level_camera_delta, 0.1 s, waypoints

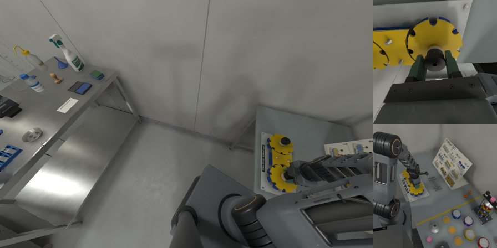R 500 644 94, 0 100 0, -18 0 -98, 43. Base. Camera 1600, 0 86 52, 100 0 0

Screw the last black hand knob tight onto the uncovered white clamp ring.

R501499500500562500488 B500500500
